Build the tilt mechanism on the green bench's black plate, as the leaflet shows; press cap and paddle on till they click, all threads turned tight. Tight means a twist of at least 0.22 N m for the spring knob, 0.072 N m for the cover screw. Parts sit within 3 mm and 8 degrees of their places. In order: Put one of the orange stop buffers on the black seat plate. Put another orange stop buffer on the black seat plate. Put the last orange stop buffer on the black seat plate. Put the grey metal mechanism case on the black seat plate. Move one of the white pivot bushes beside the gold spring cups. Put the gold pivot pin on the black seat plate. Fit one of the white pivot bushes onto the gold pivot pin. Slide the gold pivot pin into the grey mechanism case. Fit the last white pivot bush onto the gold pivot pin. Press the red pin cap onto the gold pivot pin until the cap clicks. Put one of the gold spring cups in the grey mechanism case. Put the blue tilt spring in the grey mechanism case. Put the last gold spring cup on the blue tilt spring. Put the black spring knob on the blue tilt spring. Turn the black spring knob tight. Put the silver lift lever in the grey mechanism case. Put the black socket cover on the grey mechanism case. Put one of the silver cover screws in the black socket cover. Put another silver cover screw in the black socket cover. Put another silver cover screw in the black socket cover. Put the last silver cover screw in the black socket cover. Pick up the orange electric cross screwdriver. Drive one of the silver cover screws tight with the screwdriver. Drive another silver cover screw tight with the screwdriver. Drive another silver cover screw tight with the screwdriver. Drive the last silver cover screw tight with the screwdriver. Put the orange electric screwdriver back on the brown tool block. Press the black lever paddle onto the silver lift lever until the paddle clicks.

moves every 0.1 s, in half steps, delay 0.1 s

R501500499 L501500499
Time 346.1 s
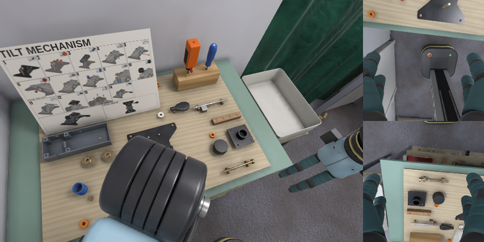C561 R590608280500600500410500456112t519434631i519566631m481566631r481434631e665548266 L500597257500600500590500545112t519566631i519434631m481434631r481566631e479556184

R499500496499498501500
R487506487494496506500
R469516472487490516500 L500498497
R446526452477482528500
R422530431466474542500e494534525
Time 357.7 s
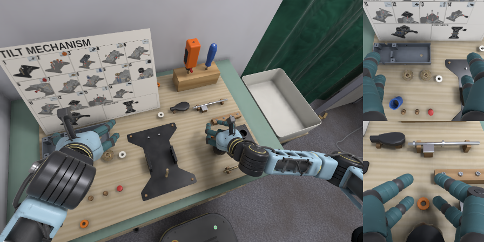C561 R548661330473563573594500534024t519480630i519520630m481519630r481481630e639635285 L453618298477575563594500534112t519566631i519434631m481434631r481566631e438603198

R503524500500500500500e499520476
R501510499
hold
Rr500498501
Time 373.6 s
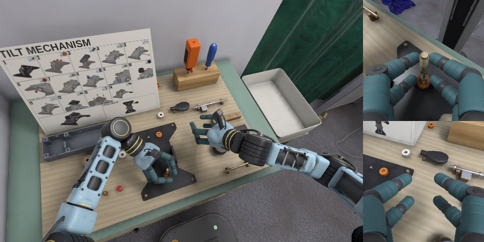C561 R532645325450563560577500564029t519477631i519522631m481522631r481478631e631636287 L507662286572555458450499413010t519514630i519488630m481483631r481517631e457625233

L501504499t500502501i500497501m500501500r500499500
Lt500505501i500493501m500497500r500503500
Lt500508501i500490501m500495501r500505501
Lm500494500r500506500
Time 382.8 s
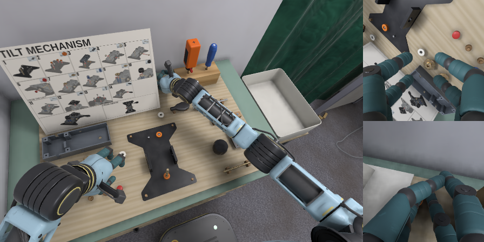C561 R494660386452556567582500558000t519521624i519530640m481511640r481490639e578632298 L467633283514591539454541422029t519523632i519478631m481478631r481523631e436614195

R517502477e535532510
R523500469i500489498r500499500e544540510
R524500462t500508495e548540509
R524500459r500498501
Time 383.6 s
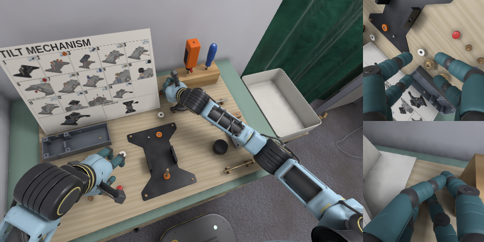C561 R501660374452556568582500558000t519522624i519531639m481511640r481489640e592645299 L467633283514591539454541422029t519523632i519478631m481478631r481523631e436614195

R526502460t500506494
R526502460r500502499
R526500460r500502499
R524500462r500500499
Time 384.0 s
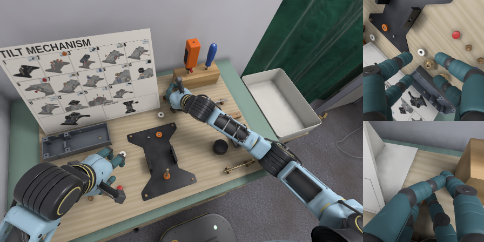C561 R505661367452556568582500558000t519521624i519531640m481511640r481492639e598650299 L467633283514591539454541422029t519523632i519478631m481478631r481523631e436614195

R517500472r500497501
Rr500496501
R504486496t500507495e503492506
R503474500i500489499r500497500e499484510
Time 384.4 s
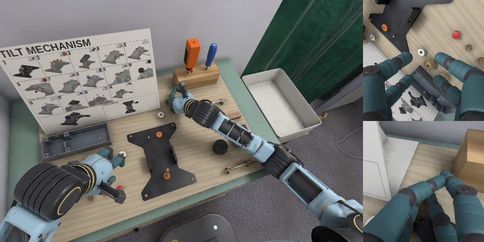C561 R507660364452556567582500558000t519521624i519531640m481511640r481489640e601652298 L467633283514591539454541422029t519523632i519478631m481478631r481523631e436614195

R503472500r500499500
hold
Ri500488498r500501500
Rr500501500
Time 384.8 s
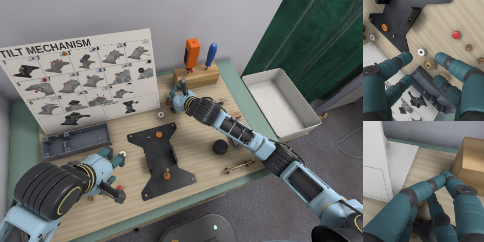C561 R507657364452556567582500558000t519522624i519531639m481511640r481488640e601650299 L467633283514591539454541422029t519523632i519478631m481478631r481523631e436614195

R501498499
R501496499i500489499
R507482490r500499500
R514466483t500506494i500489500
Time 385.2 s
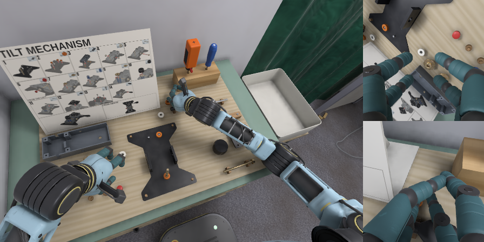C561 R507656364452556567582500558000t519522624i519531639m481511640r481489640e601650299 L467633283514591539454541422029t519523632i519478631m481478631r481523631e436614195

R523464472
R527472465t500506494i500488500
R523484469
hold
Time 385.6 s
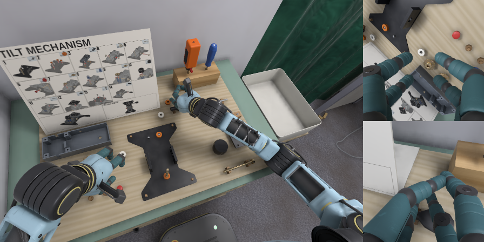C561 R511651358452556567582500558000t519521623i519531640m481511640r481488640e604651299 L467633283514591539454541422029t519523632i519478631m481478631r481523631e436614195

hold
hold
R501500499t500503498i500487499m500501500
Rt500496503i500498500m500508501r500493501
Rt500478512i500514499m500523501r500482501
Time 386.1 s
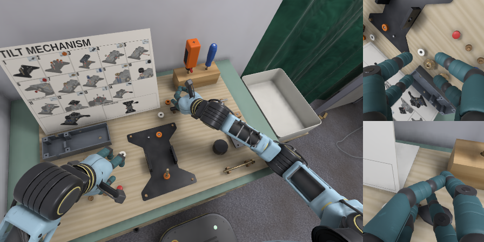C561 R511651358452556567582500558000t519520624i519530640m481512640r481488640e604651299 L467633283514591539454541422029t519523632i519478631m481478631r481523631e436614195

Rt500452516i500532495m500540496r500455495
Rt500428507i500533493m500545491r500456492
Rt500432496i500529491m500532492r500461489
Rt500457492i500515494m500517494r500482493
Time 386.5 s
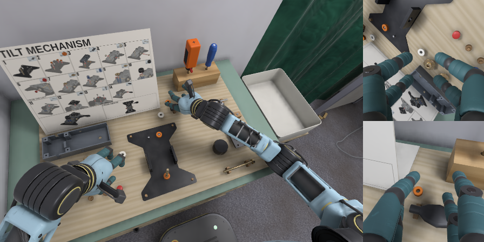C561 R511651358452556567582500558081t519462640i519559636m481551637r481448638e604651299 L467633283514591539454541422029t519523632i519478631m481478631r481523631e436614195

Rt500482494i500507496m500510495r500491495
Rt500495498m500506497
R503496500t500503499i500495499m500499498r500503499
R500478500500498500500t500512499i500487499m500490499r500511499
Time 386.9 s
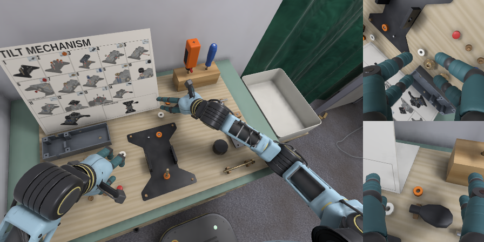C561 R511651358452556567582500558112t519432632i519568631m481565632r481435631e604651299 L467633283514591539454541422029t519523632i519478631m481478631r481523631e436614195

R496456504500492500500i500488500m500489500r500511500
R482454516501478501500i500490500m500489500r500511500e493468518
R467472530501464501500t500509500i500489500m500489500r500511500e494466520
R466508534503462503500t500510500i500489500m500489500r500511500e500480511
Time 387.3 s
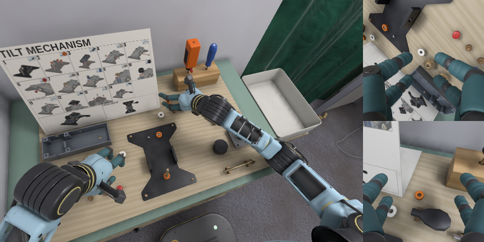C561 R509645359447556564577500564094t519445631i519555631m481552632r481447631e603646302 L467633283514591539454541422029t519523632i519478631m481478631r481523631e436614195

R472540528503468503500t500510500i500489500m500489500r500511500
R484558516503480503500t500510500i500489500m500489500r500511500
R494558506t500510500i500489500m500489500r500511500
R501542501501496501500t500511500i500489500m500489500r500511500
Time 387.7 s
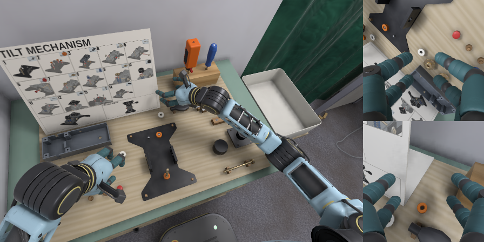C561 R503652364436555554565500576068t519458632i519542631m481540632r481460631e603647301 L467633283514591539454541422029t519523632i519478631m481478631r481523631e436614195

Rt500511500i500488500m500489500r500512500
Rt500512500i500488500m500489500r500512500
Rt500506499i500490499m500494499r500506499
Rt500506499m500495499r500505499
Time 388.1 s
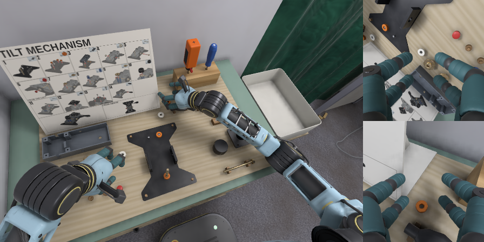C561 R503656364435554554564500577041t519472632i519529631m481527632r481473632e604649301 L467633283514591539454541422029t519523632i519478631m481478631r481523631e436614195

Rm500495499r500505499
Rt500508498i500490498m500488497r500512497
Rt500502500i500497500m500497500r500503500
Ri500501501m500502501r500497501
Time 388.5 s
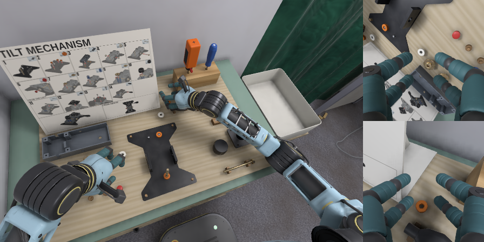C561 R503656364435554554564500577027t519478630i519521630m481519630r481481630e604649301 L467633283514591539454541422029t519523632i519478631m481478631r481523631e436614195

Rt500498501
Rr500496501
Ri500501500
hold
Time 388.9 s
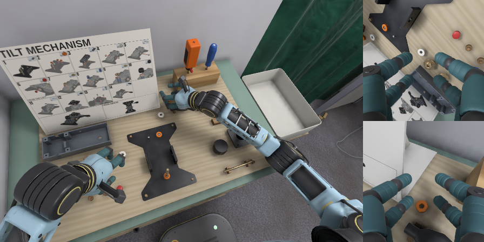C561 R503655364435554554564500577030t519477631i519523631m481523631r481477631e604649301 L467633283514591539454541422029t519523632i519478631m481478631r481523631e436614195

hold
R501518496
R501538496
R501546496
R503540497
R501524499
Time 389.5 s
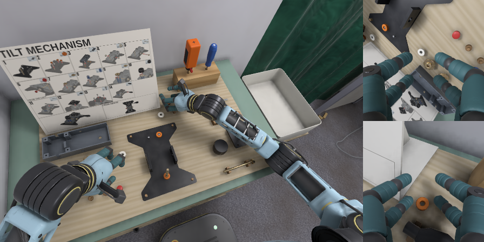C561 R503661364435554554564500577030t519477631i519523631m481523631r481477631e604652299 L467633283514591539454541422029t519523632i519478631m481478631r481523631e436614195

hold
hold
hold
hold
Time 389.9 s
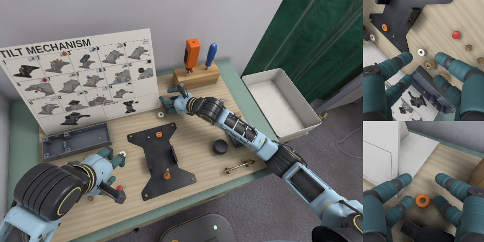C561 R503663364435554554564500577030t519477631i519523631m481523631r481477631e604652299 L467633283514591539454541422029t519523632i519478631m481478631r481523631e436614195

R501500499
R501498499t500505500i500495500m500495500r500505500
hold
Rt500505500m500494500r500505500
Rt500505500i500495500m500494500r500505500
Rt500502499i500497499m500496498r500503499
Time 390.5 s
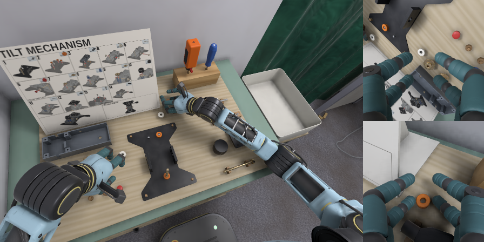C561 R503663364436554554564500577021t519482631i519519631m481520632r481481631e604652299 L467633283514591539454541422029t519523632i519478631m481478631r481523631e436614195

Rt500502499i500497499m500495498r500503499
R503496500t500501500i500497500r500503499
R503478500i500498500
R504460499
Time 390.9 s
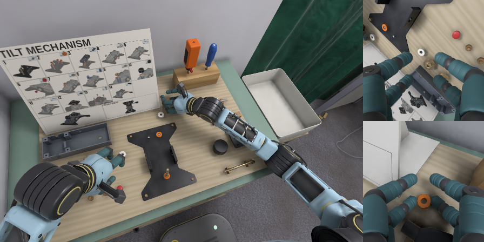C561 R503663364436555554564500577014t519485630i519515630m481518631r481483631e604652299 L467633283514591539454541422029t519523632i519478631m481478631r481523631e436614195

R503462497
hold
hold
hold
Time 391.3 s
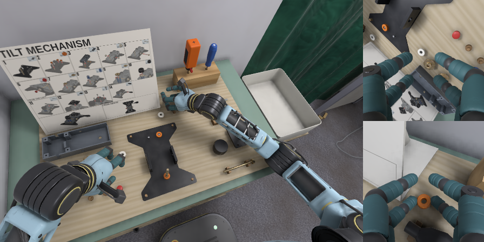C561 R503658363436555554564500577014t519485631i519515630m481518631r481483631e604650300 L467633283514591539454541422029t519523632i519478631m481478631r481523631e436614195

hold
R499476490499496499500 L479508513494490497500t500511500i500488500m500488500r500511501
R493458479499488496500e497474514 L452520525486478494500t500523500i500477500m500477500r500523501
R483464452496472490500 L422534541477464494500t500530500i500469500m500469500r500530500
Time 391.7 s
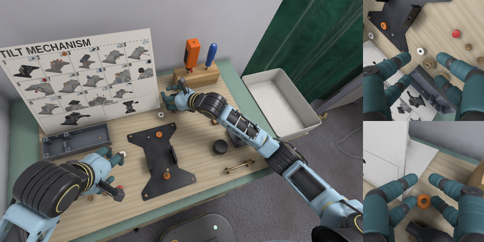C561 R502654361434556551561499580013t519485631i519515630m481518631r481483631e603649301 L462635285514592536461538416058t519538632i519464632m481464632r481536632e436614197

R473488428493456487500 L402542552472454494500t500522499
R466506409492446489500 L391546558469448494500
R463512404494442492500 L385548561469444497500
R463514401496440496500 L384550562469442500500
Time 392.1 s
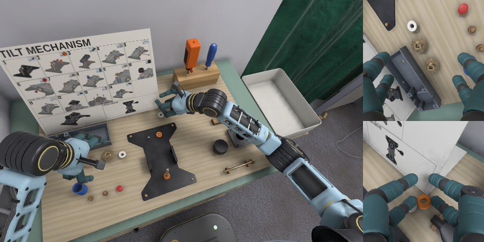C561 R497654348427562530537499593013t519485631i519515630m481518631r481483631e603646302 L445643294510597523486524404092t519554631i519446632m481446632r481554631e436618210

R463516401494438500500 L384548562470442501500
R463516401496438504500 L387548559472444506500r500501500
R463516404496440510500 L394546555475446508500
R468514414499448513500 L412538545479454510500
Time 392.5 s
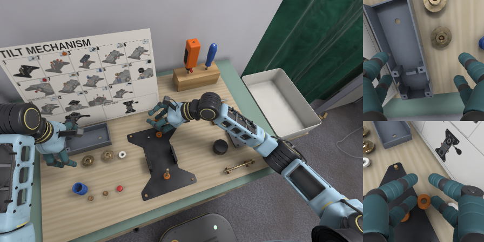C561 R490657330421561501502501600013t519485631i519515630m481518631r481483631e600648300 L425652304505600507519506402093t519555631i519445631m481445631r481555631e441618229

R475512429499458513500 L433526535484464510500
R486506455499472510500 L460514520
L482504507497490506500
R500500492
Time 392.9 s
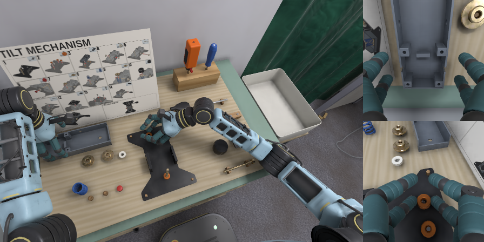C561 R486659321419556485483501598013t519485631i519515630m481518631r481483631e598650298 L415655309501600500534500406093t519555631i519445631m481445631r481555631e448615241

R501498496
L504498499
L504498499
R503500500
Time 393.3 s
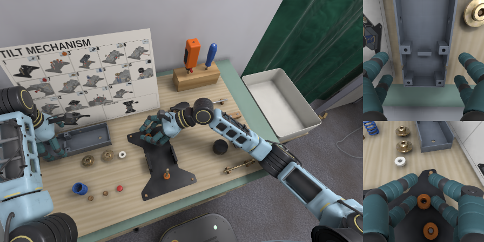C561 R486659320419556484482502598013t519485631i519515630m481518631r481483631e598650298 L415655309500600500535500406093t519555631i519445631m481445631r481555631e448615241

R504504501
R503510503
R503516503
R503518500
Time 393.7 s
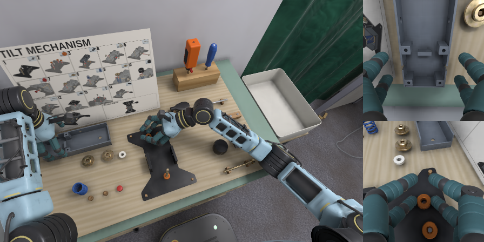C561 R486660321419556484482502598013t519485631i519515630m481518631r481483631e598651298 L415655309500600501535500406093t519555631i519445631m481445631r481555631e448615241

R503514500
hold
Rt500498500i500502500m500498500r500501500
Rt500495500i500505500m500502500r500497500
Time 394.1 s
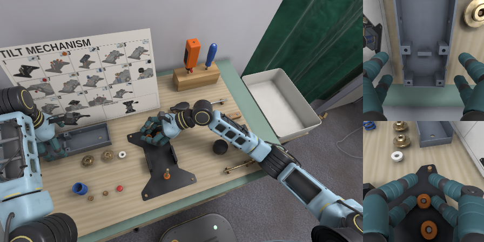C561 R486662321419556484482502598014t519485631i519515630m481518631r481483631e598651297 L415655309500600501535500406093t519555631i519445631m481445631r481555631e448615241

Rt500493500i500508500m500504500r500495500
Rm500505500r500495500
Rm500503500r500497500
hold
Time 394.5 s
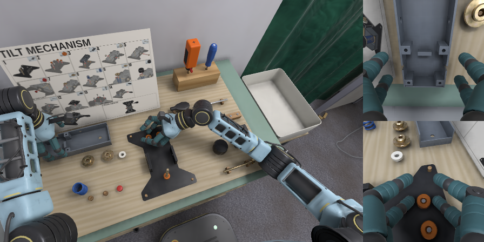C561 R486662321419556484482502598029t519478631i519522630m481522631r481478631e598651297 L415655309500600501535500406093t519555631i519445631m481445631r481555631e448615241

hold
L501518496
L501536493499500501500
L500544494
L501540496
